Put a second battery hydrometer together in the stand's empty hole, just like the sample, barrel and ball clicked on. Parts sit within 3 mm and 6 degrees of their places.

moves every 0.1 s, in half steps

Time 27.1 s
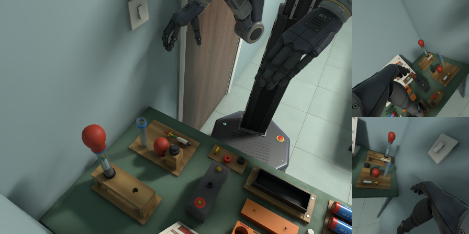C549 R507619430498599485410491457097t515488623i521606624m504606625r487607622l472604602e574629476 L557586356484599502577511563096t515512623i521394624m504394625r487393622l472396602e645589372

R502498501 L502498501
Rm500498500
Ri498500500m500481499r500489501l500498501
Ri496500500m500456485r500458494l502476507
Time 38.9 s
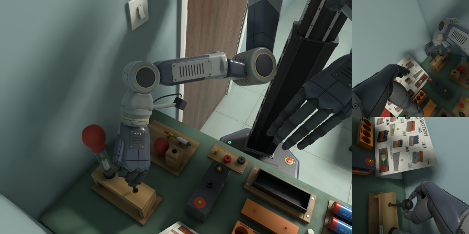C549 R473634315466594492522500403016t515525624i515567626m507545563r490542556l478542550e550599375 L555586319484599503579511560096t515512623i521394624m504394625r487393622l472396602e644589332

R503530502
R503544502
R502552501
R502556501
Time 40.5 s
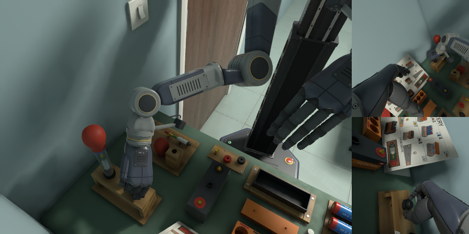C549 R474653315466594492522499403019t514524625i515569626m507545563r490542556l478542550e550604379 L555586319484599503579511560096t515512623i521394624m504394625r487393622l472396602e644589332

Rt500496500i500503499
Rt500493500i500508500m500499503r500499502l500499501
Ri500507500m500499506r500497503l501498505
Rt501496500r500499506l500498504
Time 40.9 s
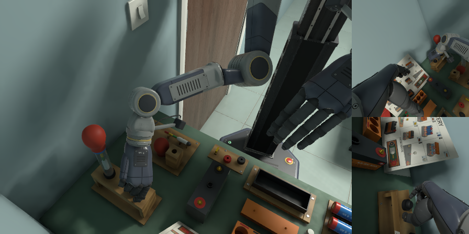C549 R474653315466594491522499403028t514517625i515576626m507544567r490540559l478540553e550604379 L555586319484599503579511560096t515512623i521394624m504394625r487393622l472396602e644589332

Rm500500506r500499504l500500504
Rm500500505r500500503l500499504
Rm500499505r500500502l501499504
Rr500500502
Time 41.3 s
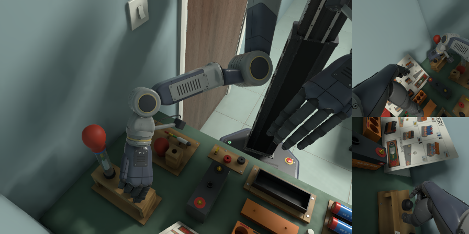C549 R474653315466594491522499403029t515516624i515577626m507543574r490540563l479539559e550604379 L555586319484599503579511560096t515512623i521394624m504394625r487393622l472396602e644589332

Rr500500502
Rr500500502l500500501
Rr500500502
R505486503t500503500i500496500
R512464508t500507499i501492499m500500499r500500499l500500499
R520452516498504496500t500503500i500497500m500501500r500500501l501500500
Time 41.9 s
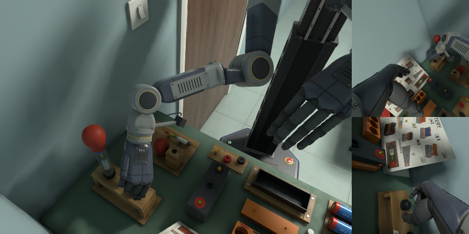C549 R474649316466594491522499403024t515519624i515573626m507543574r490540565l478539559e551604378 L555586319484599503579511560096t515512623i521394624m504394625r487393622l472396602e644589332

R527458531495510489500r500500501
R532474549493514483500m500500501l500500501
R534490560490518476500
R534498567488520472500e529518515
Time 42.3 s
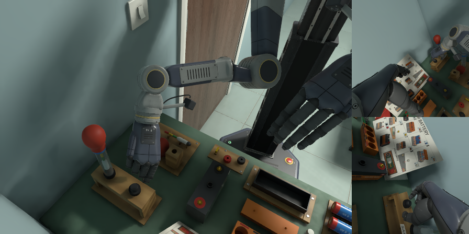C549 R481643325477597489512491401024t515520624i515573626m507543575r490540566l479539560e558608381 L555586319484599503579511560096t515512623i521394624m504394625r487393622l472396602e644589332

R534502570488520472500e529518515
R536504568488520472500e526520518
R536508568488522472500e525520520
R534512567488522472500e525518520
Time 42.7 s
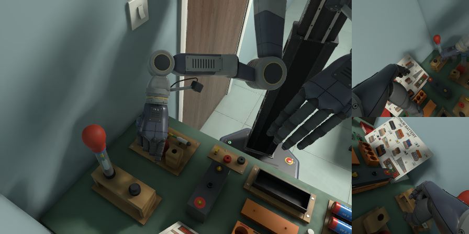C549 R489644339494598481493481402024t515520625i515573626m507543575r490540566l478539560e564612385 L555586319484599503579511560096t515512623i521394624m504394625r487393622l472396602e644589332

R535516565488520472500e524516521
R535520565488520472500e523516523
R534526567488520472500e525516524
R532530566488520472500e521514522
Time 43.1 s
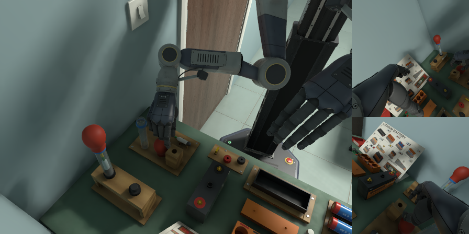C549 R497649353511595471473474407024t515520625i515573626m507543575r490540566l478539560e571616390 L555586319484599503579511560096t515512623i521394624m504394625r487393622l472396602e644589332

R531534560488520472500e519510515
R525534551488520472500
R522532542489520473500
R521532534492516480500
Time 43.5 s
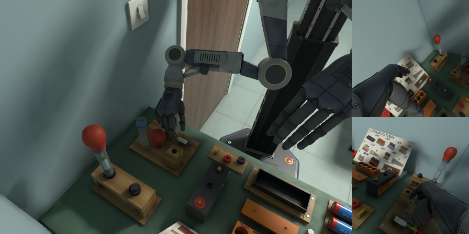C549 R503656364524588459453474416024t515520625i515573626m507543575r490540566l478539560e574618393 L555586319484599503579511560096t515512623i521394624m504394625r487393622l472396602e644590332

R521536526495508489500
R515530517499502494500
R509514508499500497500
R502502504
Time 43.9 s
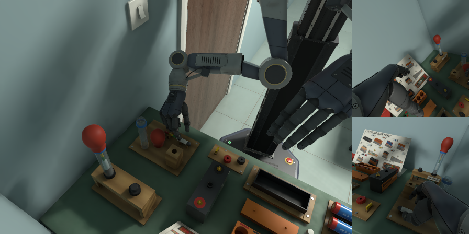C549 R506662368528585456448474418024t515520625i515573626m507543575r490540566l478539560e575618394 L555586319484599503579511560096t515512623i521394624m504394625r487393622l472396602e644589332

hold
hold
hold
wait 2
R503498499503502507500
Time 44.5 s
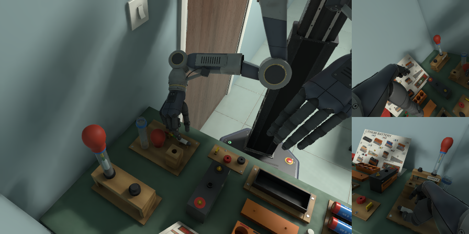C549 R506662368528585456448474418024t515520625i515573626m507543575r490540566l478539560e575618394 L555586319484599503579511560096t515512623i521394624m504394625r487393622l472396602e644590332

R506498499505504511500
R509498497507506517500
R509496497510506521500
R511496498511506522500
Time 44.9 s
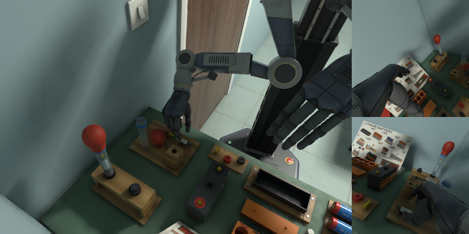C549 R507662367515590460448473419024t515520625i515573626m507543575r490540566l478539560e582615392 L555586319484599503579511560096t515512623i521394624m504394625r487393622l472396602e644590332

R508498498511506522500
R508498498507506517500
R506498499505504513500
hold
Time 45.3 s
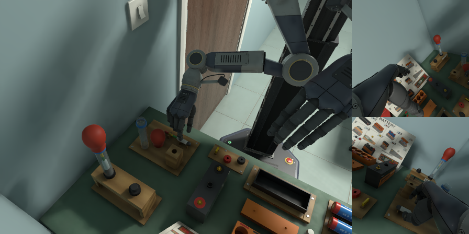C549 R508662367501594465449471419024t515520625i515573626m507543575r490540566l478539560e590611390 L555586319484599503579511560096t515512623i521394624m504394625r487393622l472396602e644589332

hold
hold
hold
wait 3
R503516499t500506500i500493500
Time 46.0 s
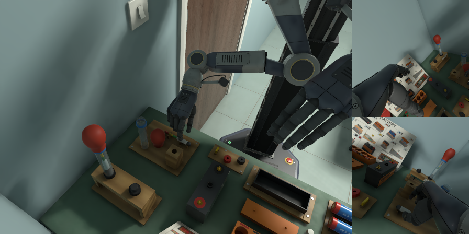C549 R508662367501594466449471419024t515520625i515573626m507543575r490540566l478539560e590611390 L555586319484599503579511560096t515512623i521394624m504394625r487393622l472396602e644590332

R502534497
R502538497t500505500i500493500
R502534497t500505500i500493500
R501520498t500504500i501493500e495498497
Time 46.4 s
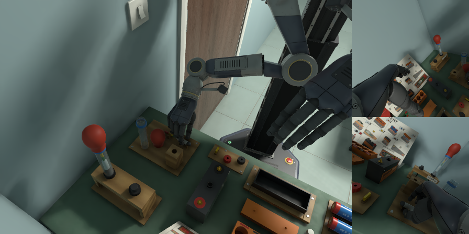C549 R508669366501594465449471419013t515526625i515565626m507543575r490540566l478539560e590612391 L555586319484599503579511560096t515512623i521394624m504394625r487393622l472396602e644590332

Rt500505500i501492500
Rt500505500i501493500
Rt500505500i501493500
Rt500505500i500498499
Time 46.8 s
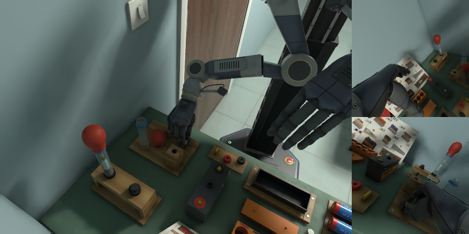C549 R508670366501594466449471419004t515532625i516558627m507543575r490540566l478539560e589612390 L555586319484599503579511560096t515512623i521394624m504394625r487393622l472396602e644589332

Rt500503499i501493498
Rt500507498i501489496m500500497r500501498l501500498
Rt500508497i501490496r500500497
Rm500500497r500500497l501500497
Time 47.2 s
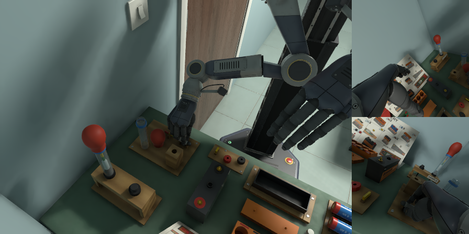C549 R508670365501594465449471419003t515531625i516555626m507543572r490540565l479539558e589612390 L555586319484599503579511560096t515512623i521394624m504394625r487393622l472396602e644589332

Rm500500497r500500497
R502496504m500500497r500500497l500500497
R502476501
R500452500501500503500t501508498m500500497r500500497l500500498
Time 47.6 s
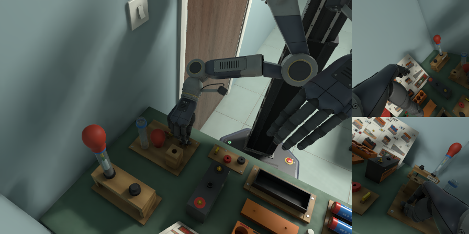C549 R508668366501594466449471419004t515530625i516553626m507543569r490540561l479539555e590611390 L555586319484599503579511560096t515512623i521394624m504394625r487393622l472396602e644589332

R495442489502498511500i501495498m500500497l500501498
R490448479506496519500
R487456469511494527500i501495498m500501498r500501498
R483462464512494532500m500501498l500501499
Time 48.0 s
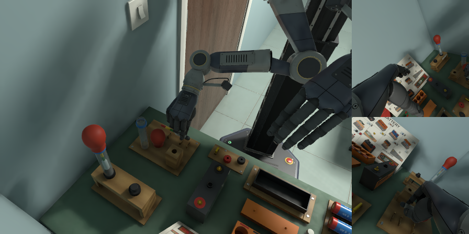C549 R505657361489595470455468416005t515529625i517553626m507544566r490540559l479540553e594609389 L555586319484599503579511560096t515512623i521394624m504394625r487393622l472396602e644589332

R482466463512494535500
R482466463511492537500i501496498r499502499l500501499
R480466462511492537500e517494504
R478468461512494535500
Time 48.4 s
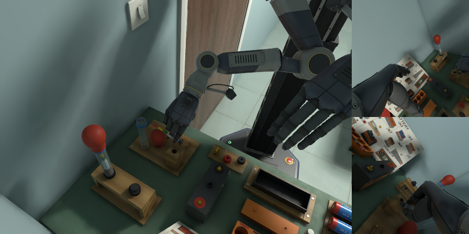C549 R499649353465591477469466411005t515529625i517553626m507544564r490542557l478541552e598608391 L555586319484599503579511560096t515512623i521394624m504394625r487393622l472396602e644589332

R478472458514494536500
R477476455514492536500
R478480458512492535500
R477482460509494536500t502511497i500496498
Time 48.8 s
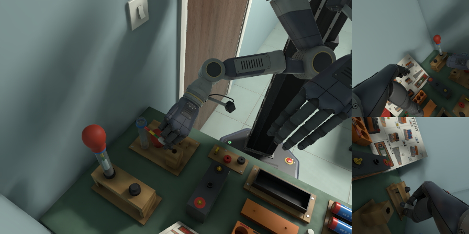C549 R493644343443581484483470406005t515529625i517553626m507544564r490542557l478541552e599609393 L555586319484599503579511560096t515512623i521394624m504394625r487393622l472396602e644589332

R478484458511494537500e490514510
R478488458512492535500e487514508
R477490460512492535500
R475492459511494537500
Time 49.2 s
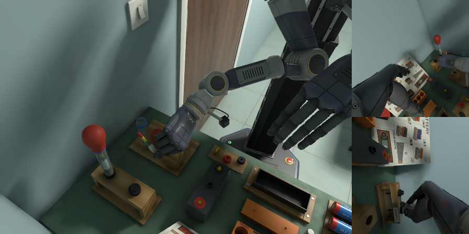C549 R487641334424564487496476403005t515529625i516553626m507544564r490542557l478541552e596612395 L555586319484599503579511560096t515512623i521394624m504394625r487393622l472396602e644589332

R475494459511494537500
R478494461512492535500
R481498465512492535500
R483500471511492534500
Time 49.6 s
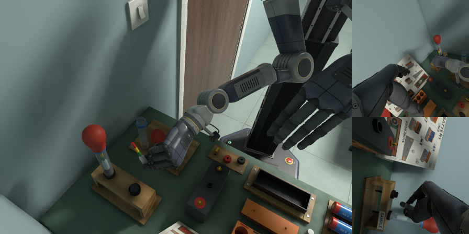C549 R481639325410542488506486401005t515529625i516553626m507544564r490542557l478541552e589618399 L555586319484599503579511560096t515512623i521394624m504394625r487393622l472396602e644589332

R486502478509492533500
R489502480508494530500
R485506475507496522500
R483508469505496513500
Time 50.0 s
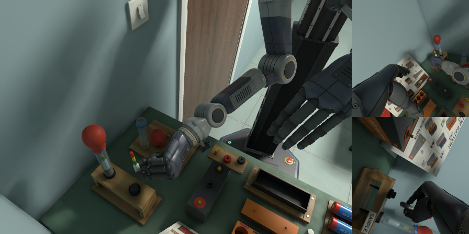C549 R477639319404523487512495401005t515529625i516553626m507544564r490542557l478541552e580622403 L555586319484599503579511560096t515512623i521394624m504394625r487393622l472396602e644589332

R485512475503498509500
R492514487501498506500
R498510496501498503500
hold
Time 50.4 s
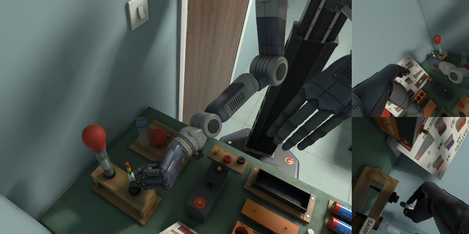C549 R475642315403519486514497401005t515529625i516553626m507544564r490542557l478541552e574623403 L555586319484599503579511560096t515512623i521394624m504394625r487393622l472396602e644589332

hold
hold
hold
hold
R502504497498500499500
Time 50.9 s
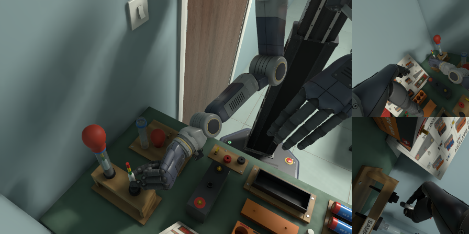C549 R475642315403519486514497401005t515529625i516553626m507544564r490542557l478541552e574623403 L555586319484599503579511560096t515512623i521394624m504394625r487393622l472396602e644589332

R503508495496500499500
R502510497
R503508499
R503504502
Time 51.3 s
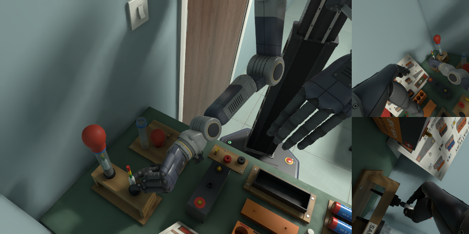C549 R475644314403519485514495401005t515529625i516553626m507544564r490542557l478541552e572624404 L555586319484599503579511560096t515512623i521394624m504394625r487393622l472396602e644589332

hold
hold
hold
Rt501506499i500498500
Rt501500500i500501500
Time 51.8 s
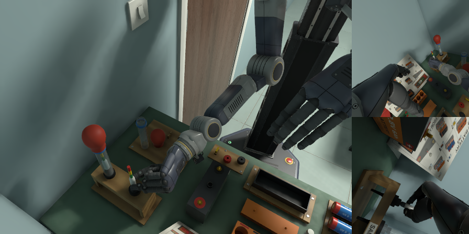C549 R475645314403519485514495401005t515529625i516553626m507544564r490542557l478541552e572624404 L555586319484599503579511560096t515512623i521394624m504394625r487393622l472396602e644589332

Rt500498500i500501501
Rt500497500i500503501
Rt500497499i499504500
Rt500494500i498511500m500499502r500500502l500500502
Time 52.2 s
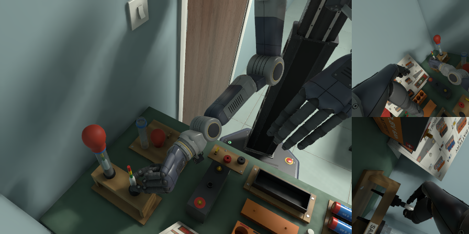C549 R475645314403519485514495401010t515526625i516556627m507544564r490542557l478541552e572624404 L555586319484599503579511560096t515512623i521394624m504394625r487393622l472396602e644589332

Rt500487500i498521500m500499506r500498503l500499504
Rt500491500i499519499m500500506r500498504
Rt500497500i500510499r500499502l501498504
Rt500503500m500500502r500500502
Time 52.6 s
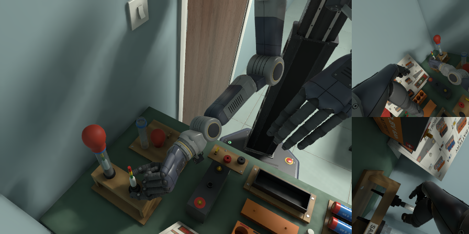C549 R475645314403519485514495401029t515516625i515575626m507544570r490541561l478540556e572624404 L555586319484599503579511560096t515512623i521394624m504394625r487393622l472396602e644589332

Ri500499499m500500504r500500502l501499503
Rr500500502
Rr500500502
Rr500500502
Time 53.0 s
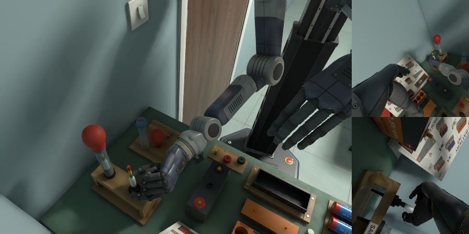C549 R475645314403519485514495401026t515519625i515574625m507544574r490541564l479539559e572624404 L555586319484599503579511560096t515512623i521394624m504394625r487393622l472396602e644589332

Rr500500502
hold
hold
R507474505t500496500i500505500
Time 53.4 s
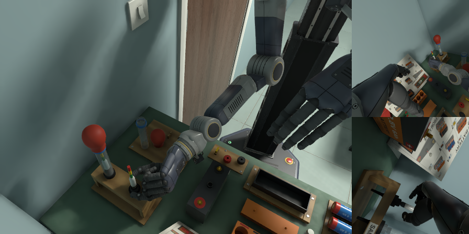C549 R475645314403519485514495401026t515519625i515574625m507544574r490540566l479539559e572624404 L555586319484599503579511560096t515512623i521394624m504394625r487393622l472396602e644589332

R512446508
R519422515499500497500
R523412523500502493500
R524428529502504482500e574444435
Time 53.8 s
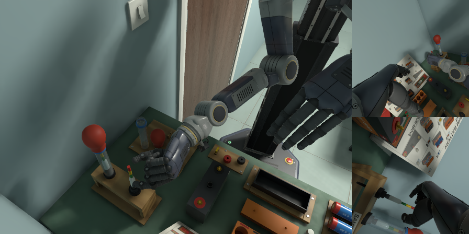C549 R478629317403521486514495401032t515515625i515579625m507544574r490541566l479539559e583620399 L555586319484599503579511560096t515512623i521394624m504394625r487393622l472396602e644589332

R521454534504504469500e569426421
R515474545503504463500e549426429
R508484559504506462500
R501492562504506462500
